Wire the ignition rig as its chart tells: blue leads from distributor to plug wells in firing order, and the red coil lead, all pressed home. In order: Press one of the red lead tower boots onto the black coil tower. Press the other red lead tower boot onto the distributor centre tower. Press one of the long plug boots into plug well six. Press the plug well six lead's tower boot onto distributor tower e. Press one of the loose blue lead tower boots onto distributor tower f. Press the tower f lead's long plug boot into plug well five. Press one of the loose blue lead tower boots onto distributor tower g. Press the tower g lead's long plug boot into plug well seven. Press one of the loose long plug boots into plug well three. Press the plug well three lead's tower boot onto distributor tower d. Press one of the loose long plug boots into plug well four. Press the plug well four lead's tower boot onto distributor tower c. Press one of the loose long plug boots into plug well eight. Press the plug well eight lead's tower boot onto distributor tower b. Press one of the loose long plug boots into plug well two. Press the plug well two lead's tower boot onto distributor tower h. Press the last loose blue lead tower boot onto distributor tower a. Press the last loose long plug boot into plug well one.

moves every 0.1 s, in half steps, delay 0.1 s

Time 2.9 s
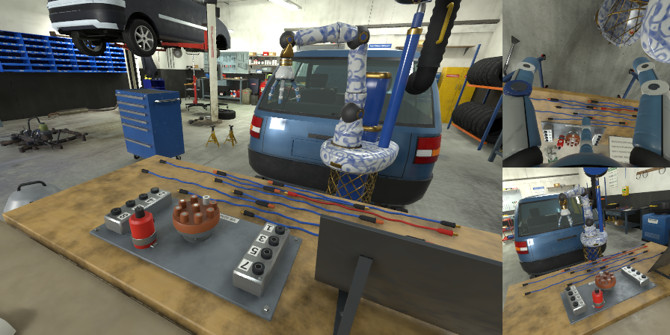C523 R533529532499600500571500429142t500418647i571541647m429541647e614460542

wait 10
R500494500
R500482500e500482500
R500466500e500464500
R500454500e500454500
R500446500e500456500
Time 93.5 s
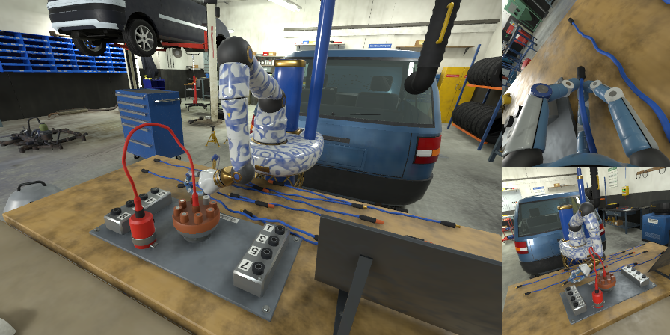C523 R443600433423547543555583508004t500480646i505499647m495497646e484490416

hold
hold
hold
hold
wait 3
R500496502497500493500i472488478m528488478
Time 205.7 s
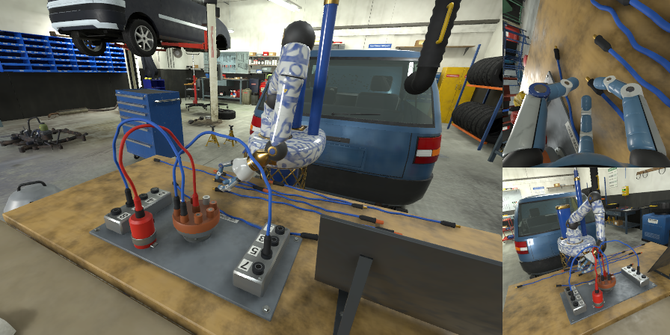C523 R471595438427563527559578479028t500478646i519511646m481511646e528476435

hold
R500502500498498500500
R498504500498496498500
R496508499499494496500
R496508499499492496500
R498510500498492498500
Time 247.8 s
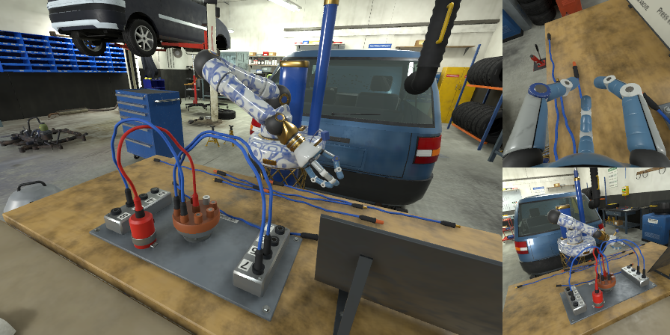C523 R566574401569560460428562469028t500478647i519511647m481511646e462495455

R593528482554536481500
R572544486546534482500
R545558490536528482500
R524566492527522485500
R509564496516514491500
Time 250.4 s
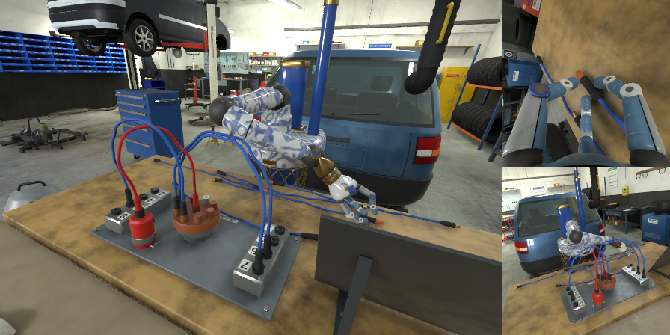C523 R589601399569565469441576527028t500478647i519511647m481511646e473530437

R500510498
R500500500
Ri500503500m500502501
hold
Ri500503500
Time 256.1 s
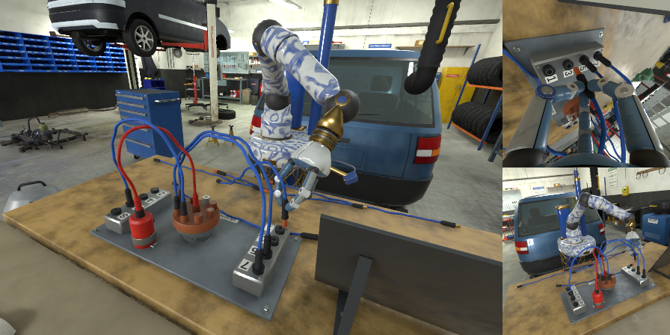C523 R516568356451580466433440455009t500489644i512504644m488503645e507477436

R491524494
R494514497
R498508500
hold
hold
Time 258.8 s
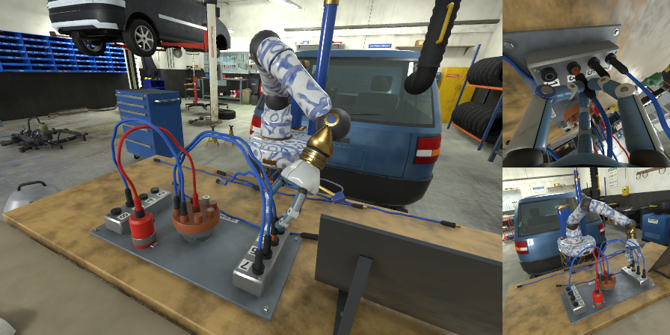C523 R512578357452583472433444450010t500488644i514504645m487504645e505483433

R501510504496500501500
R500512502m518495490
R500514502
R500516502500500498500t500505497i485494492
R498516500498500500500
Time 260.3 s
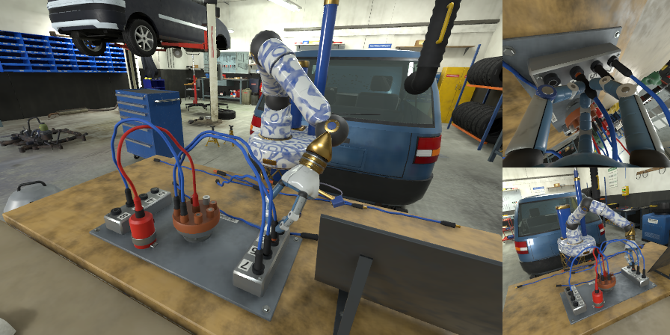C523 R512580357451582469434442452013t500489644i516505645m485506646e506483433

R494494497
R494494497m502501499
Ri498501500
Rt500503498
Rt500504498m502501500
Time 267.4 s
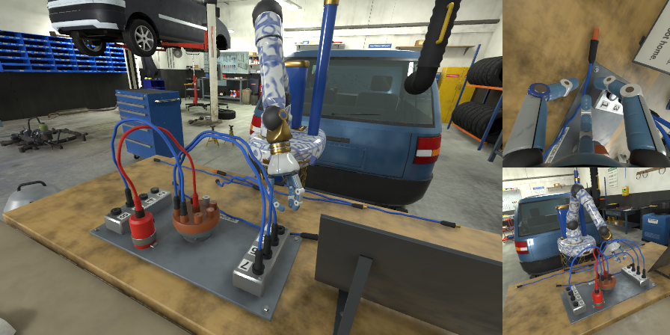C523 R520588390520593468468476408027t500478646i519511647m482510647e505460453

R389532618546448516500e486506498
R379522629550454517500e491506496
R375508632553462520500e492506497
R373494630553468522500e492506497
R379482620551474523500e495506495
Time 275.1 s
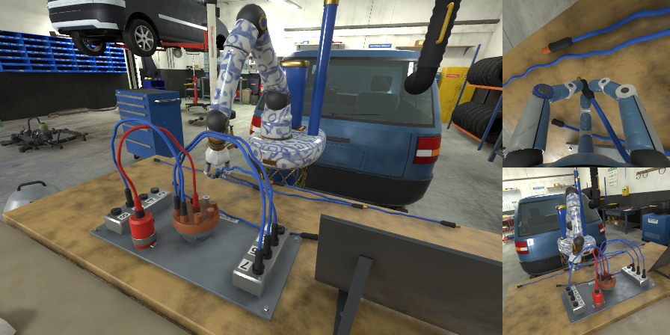C523 R464595451492593536521537410012t500486644i512506644m487507644e494463455

R500494498498502502500
R501486492497504504500
R504474480493508505500
R506464465488512508500i486495492
R509452451481518513500
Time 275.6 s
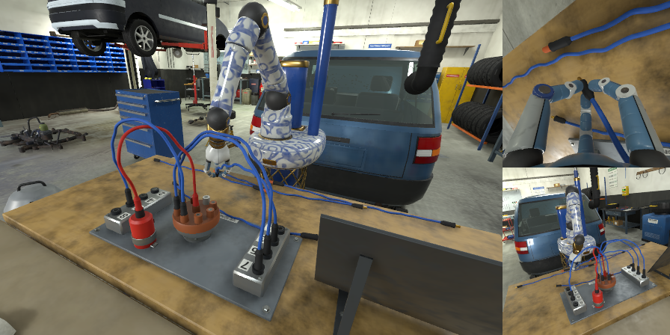C523 R464591448490594533516534407012t500486644i512506644m487507644e497459457

R511442439477524514500m515495492
R512436431473528515500
R513436425471530515500t500507497i485495492
R516436424469532515500
R514438421467532512500
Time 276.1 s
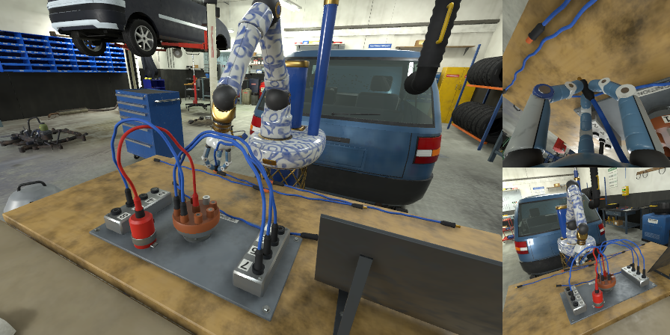C523 R467575430482597514489512401012t500486644i512506644m487507644e508451466

R515444419468532510500
R515454417466532508500
R516466411466532508500
R516476409466530508500i485496492
R515488405464530506500
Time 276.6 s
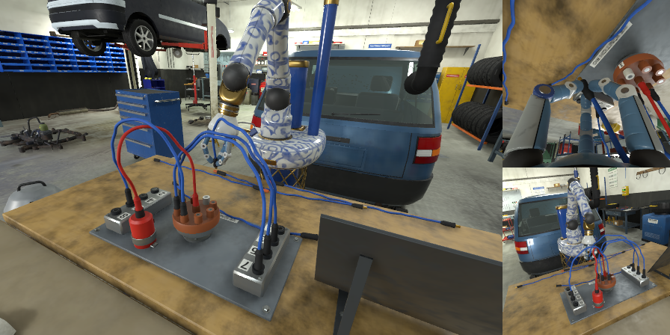C523 R470562406474596491461481410012t500486644i512506644m487507644e515449467

R516496401463530503500m515495492
R516500401463528501500
R513504407465526500500
R505510416471522501500
R495514426478516500500m516496492
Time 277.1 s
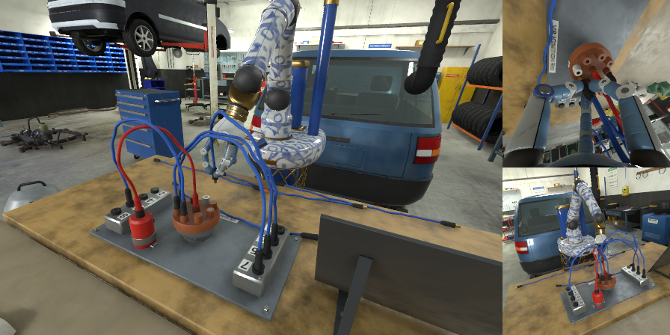C523 R474562380467590470440456433012t500486644i512506644m487507644e521455456

R485518438484510499500
R474522451490506500500i484496492
R474522463t500506497
R476520473t500509496i486492492m514492492
R480514484
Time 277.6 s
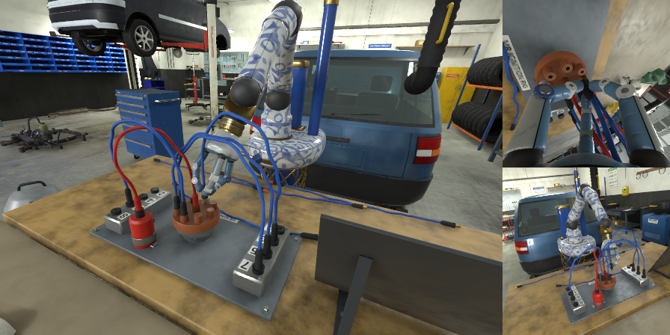C523 R469566366464586464435450443012t500487644i512507644m487508644e519463446

R488510490
R495506495m515492492
hold
hold
hold
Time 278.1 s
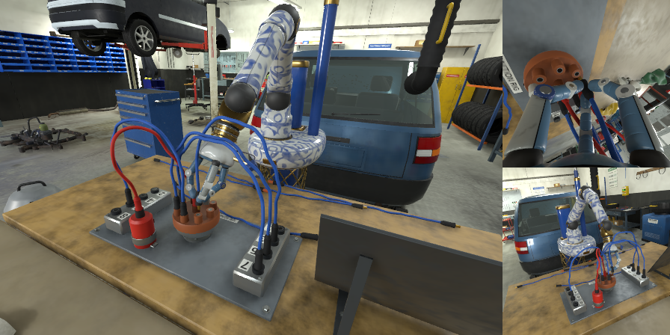C523 R467568364464586464436449443012t500487645i512505644m487507645e518464445

hold
hold
hold
hold
hold
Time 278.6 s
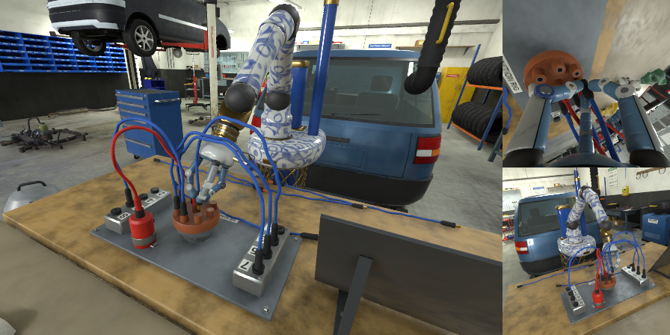C523 R467568364464586464436449443012t500487645i512505644m487507645e518464445

hold
hold
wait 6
R498504498503500496500
R499510496505500493500
R497512495507498493500
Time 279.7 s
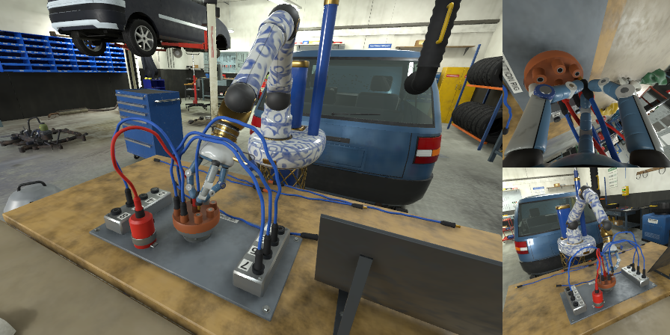C523 R466569364465587465435451442012t500487645i512505644m487507645e516465445

R497512495507498493500
hold
hold
R500502500
hold
hold
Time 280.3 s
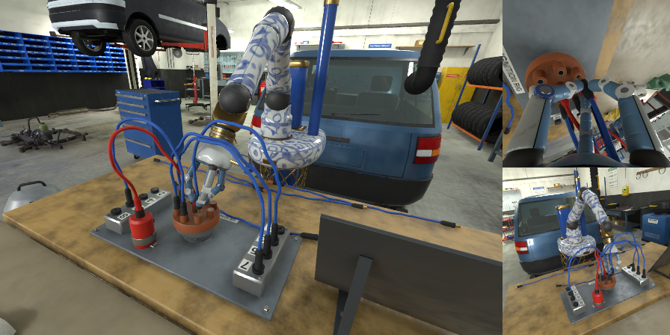C523 R466571364468589468434455440012t500487645i512505644m487507645e514466444

hold
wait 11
R500504500
R500508500
R498510500
R496510499
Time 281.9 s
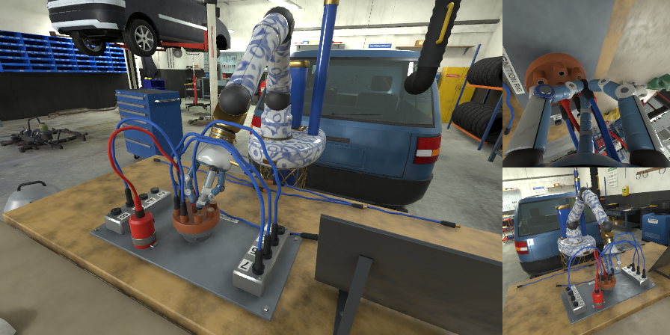C523 R466572364468589468434455440012t500487645i512505644m487507645e514467443

R494508499500500500500
R494506499
R496510499
R498514500
R500516500502500500500
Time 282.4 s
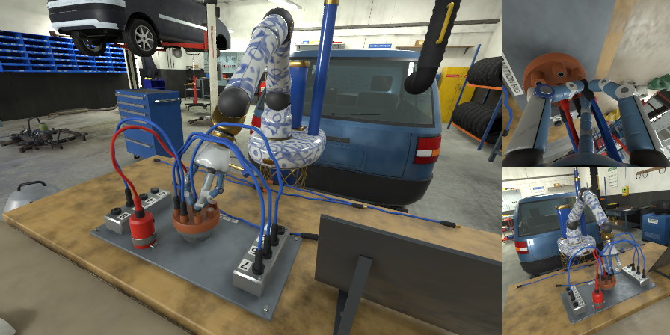C523 R465573364468589468434455440011t500487644i512506644m487507645e513468442

R500516498
R500516500
R500516500
R498500500
hold
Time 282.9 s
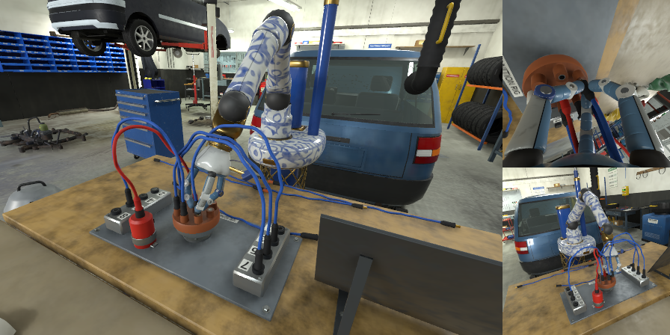C523 R465574364468589469434455439011t500487644i512506644m487507645e514468442

hold
hold
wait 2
R500502500t500514492i479490487m521488486
Rt500521487i472485479m529484478
Ri471485478m529484477
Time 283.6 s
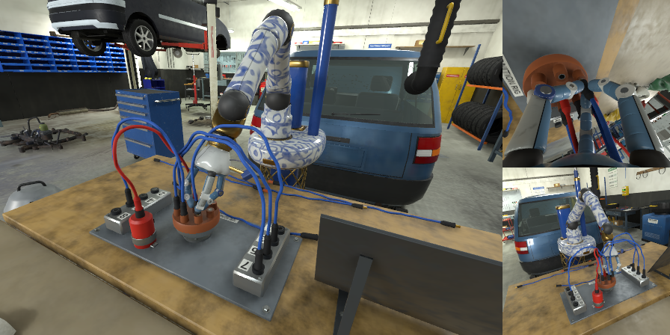C523 R465574364468589469434455439010t500488644i511505644m487507645e514468442

hold
hold
R500506500
R500512500498500502500
R500520500
R498524500
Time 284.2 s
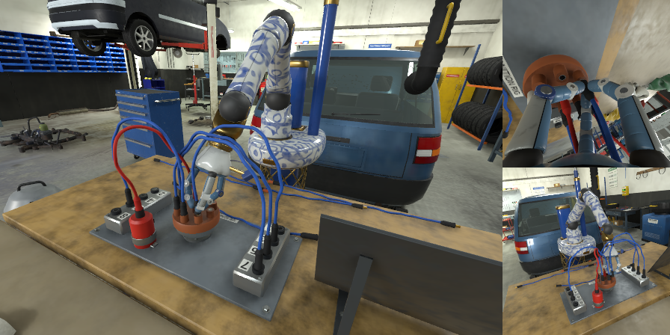C523 R466575364467589468435454440009t500489643i511505644m487508645e514469441

R498528500
R498528498
R498526498
hold
hold
R496522497t500516491i475486482m526484481
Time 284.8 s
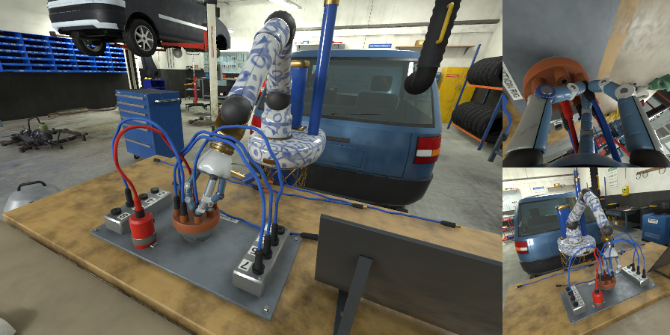C523 R466576364467588467435453440009t500490643i511506644m487508644e515470441

R496518497t500505497i487493492m515490492
R498514498t500493503i502502501m499499501
R498510498t500489504i508505503m494502502
R500504498t500488504i508505503m493503502
R500494500t500491502m494503501
R502494502t500492502m495502501
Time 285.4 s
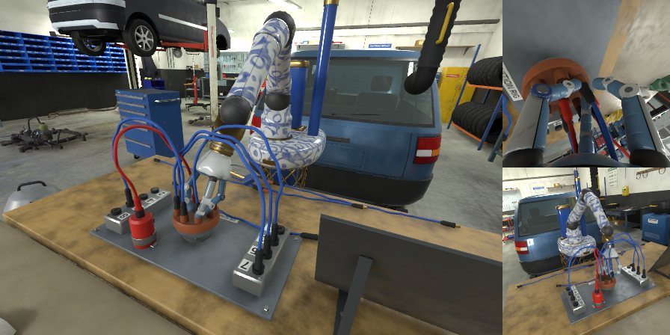C523 R466577364467589468435454440025t500481645i519511647m481510646e515470441

R502496502t500492502i500501500m497502501
R503496505i499500500
R507496507t500493503
R514492515t500493503
R520488524
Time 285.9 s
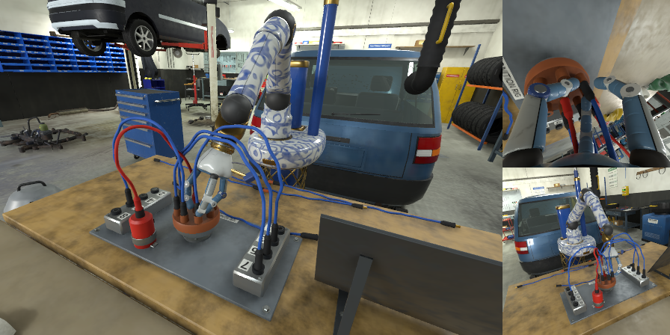C523 R467575365467589468435454440029t500479646i519511647m479512647e516468442

R528482536498502498500t500493502
R535478545497506491500m500499500
R540480560495512483500t500502500
R539486576493520472500t500505499m498496500
R535496588491528460500m497495500
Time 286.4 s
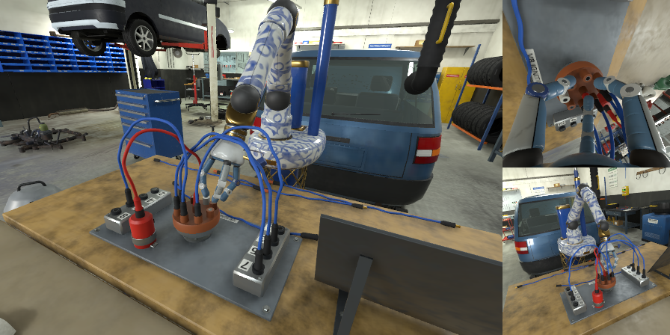C523 R477571378475591467425460447030t500475648i519511647m481512647e516458453

R531508589491532450500t500503499m500499500
R526516592494536444500
R525520596495538440500
R525522596497538438500m501500500
R523520596501538437500e385514585
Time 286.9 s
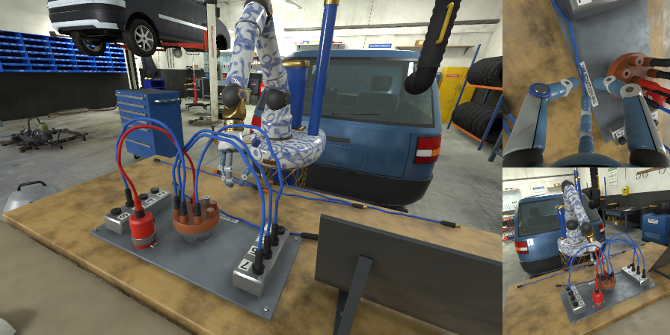C523 R485576403508593463402500479028t500478647i519511647m481511647e493452473

R524520594503536436500e392526582
R522522593505536436500e405534578
R522522593512534435500e417540568
R523522596516532436500e426542560
R523526589517530440500e433546547
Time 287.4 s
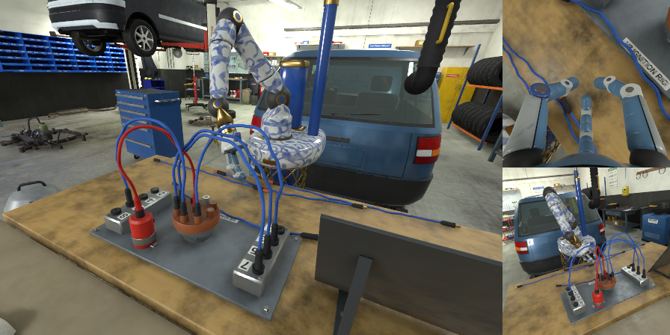C523 R493582428545580460416554512028t500478647i519511647m481511647e470460492

R522532581516526446500e437554535
R517538566516520454500
R513542551514514466500
R506542534510508479500
R503538519506504489500
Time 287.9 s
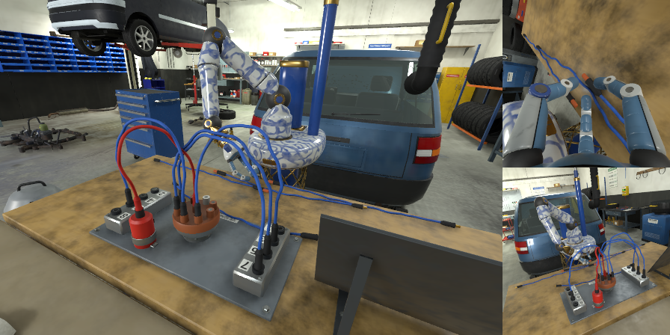C523 R498591444565564459445577532028t500478647i519511647m481511647e456475499

R503528507503500494500
R502518500
R500508500
hold
R500500500
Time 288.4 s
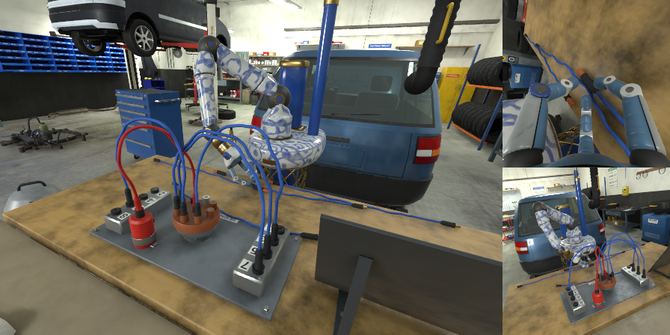C523 R498596445566563459446578533028t500478647i519511647m481511647e453479498

hold
R502500498
R509500494
R519502485
R531502475502500502500
R541504467
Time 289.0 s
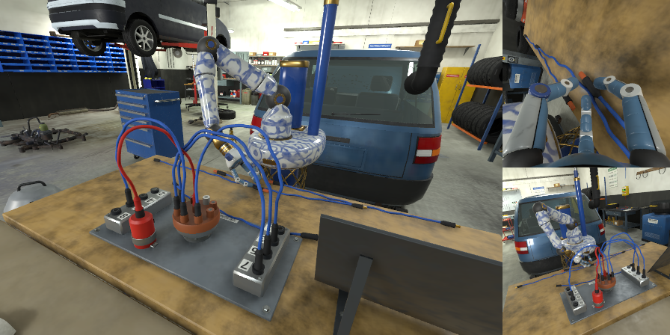C523 R502596442566563460446577533028t500478647i519511647m481511647e453480496

R548504462502498502500
R548504462502498502500
R547504464501500504500
R545504465
R536502472500500502500
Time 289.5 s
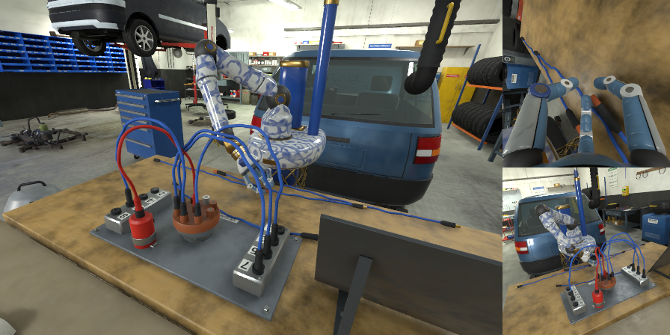C523 R515597432565566462444575534028t500478647i519511647m481511647e451485488

R526500480
R514500490
R504500499500500500500
hold
hold
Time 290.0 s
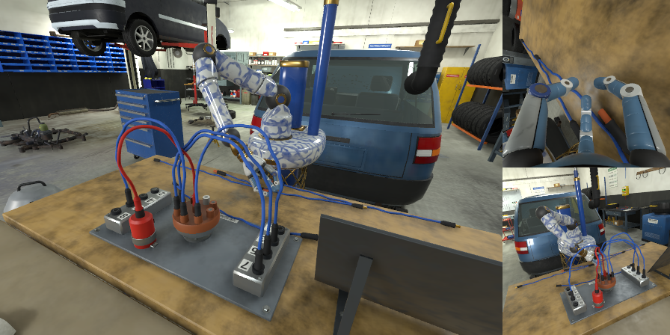C523 R518598429565566462443575534028t500478647i519511647m481511647e451487486

hold
R500502498
R500506498
R500508500
R500510500
R500510500
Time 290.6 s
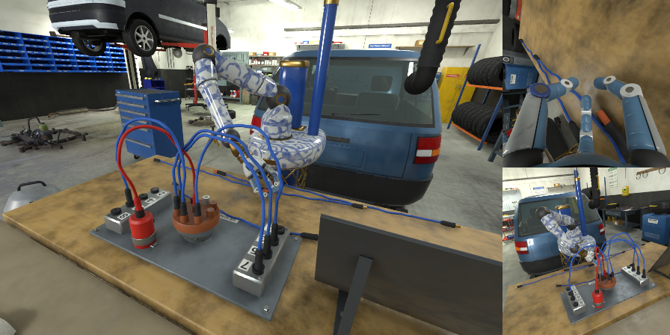C523 R518599429565566462443575534028t500478647i519511647m481511647e450489486

R500510500
R500510500
R500510500
R500510498
R500498500
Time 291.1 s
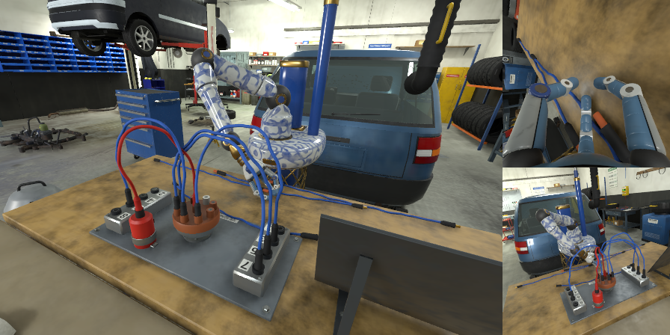C523 R518602429565566462443575534027t500478647i518510646m481510647e449492486

Ri501502501
hold
R500500500
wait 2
R501500506
R504500513
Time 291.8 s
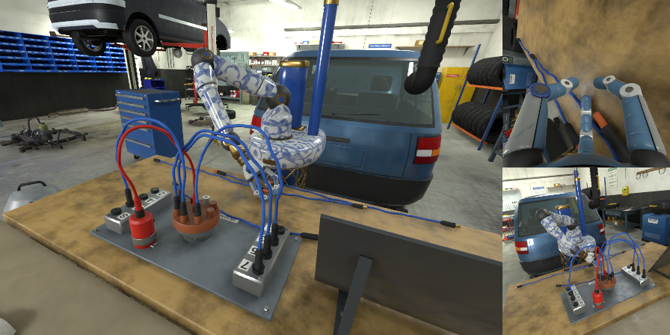C523 R518601429565566462443575534027t500478647i519510647m482510647e449491486

R507498519i500501500
R508498522500498502500
R504498521
R496498520500500500500
R489500514
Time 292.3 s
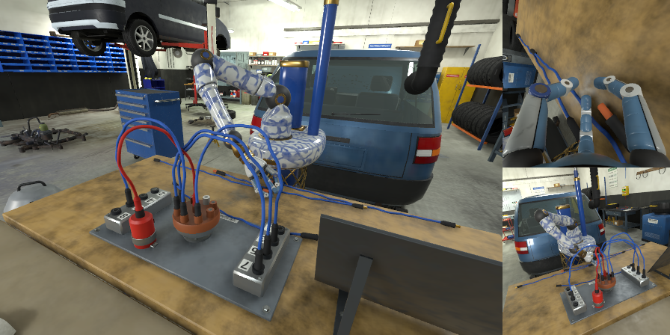C523 R520601434565566462442575533027t500478647i519511647m482510647e448491491

R482500511
R478500508
R478500508
R480500509
R478500510
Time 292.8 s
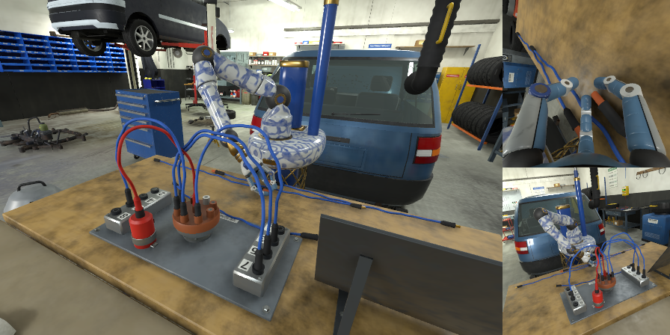C523 R515601437565566462443575533028t500478647i519511647m482510647e449488492

R475500514
R473500513
R473500515
R473500515
R475500514m499501500
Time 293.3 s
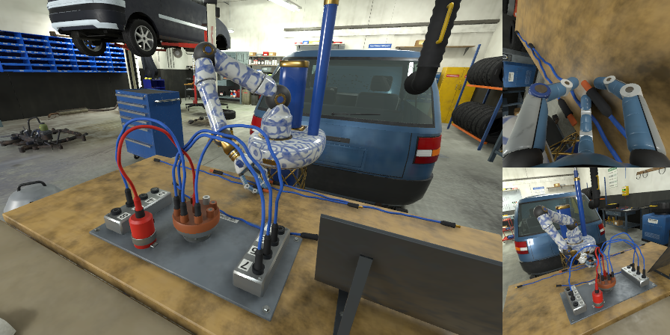C523 R508601441565566462443575533027t500478647i519511647m481510647e450485494

R479500513
R482500509m499502500
R486500508
Rm500502500
hold
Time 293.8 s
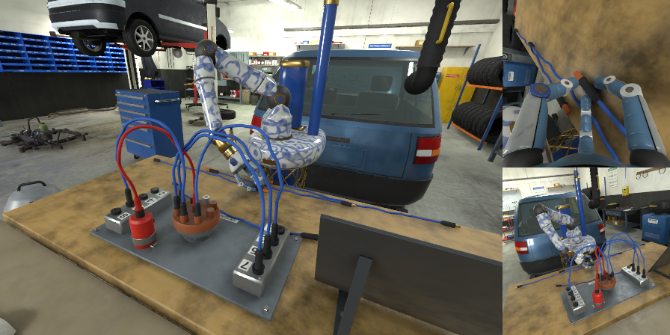C523 R503601444565566462443575533028t500478647i519511647m481510646e451483494

hold
R500508500t500506500i495497500m505498500
R502514500t500511500i490494500m510495500
R502512498t500503499i496498499m504499499
Rt500508496i490496495m510497495
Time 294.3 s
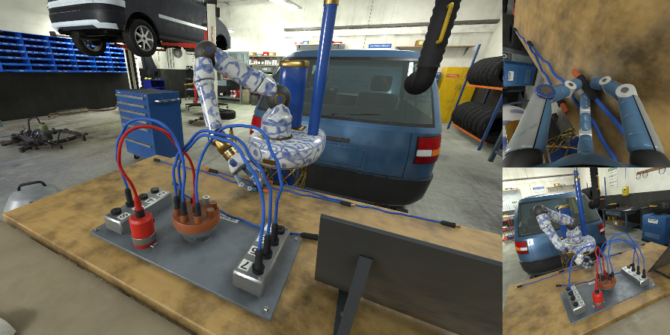C523 R503602444565566462443575533014t500485647i514505647m485505646e450485494

Rt500513493i483493491m517494491
Rt500515493i481492490m520492490
R500502500
Rm518493491
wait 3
R500486498
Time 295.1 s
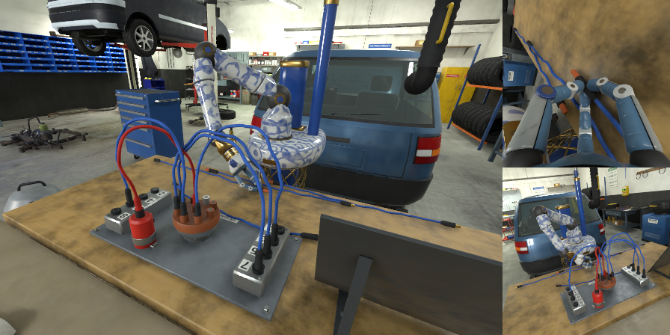C523 R503603444565566462443575533009t500488645i511504645m488504645e450485494

R500472500
R502464500
R502466500t500508496i481492489m518492489
R500478500
hold
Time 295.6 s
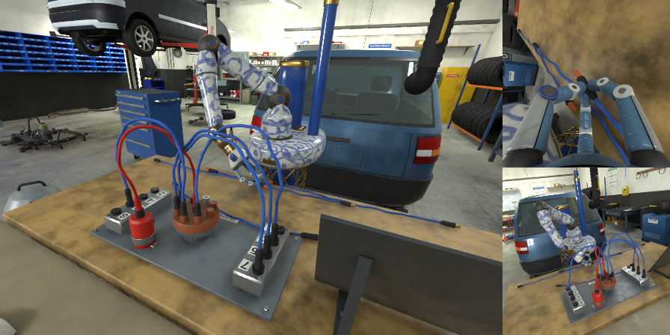C523 R503595444564566462443575533007t500491644i511504646m488505646e455477495

R500498500
hold
hold
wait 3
R496494499500498502500
R491488496499498506500t500507497i480493488
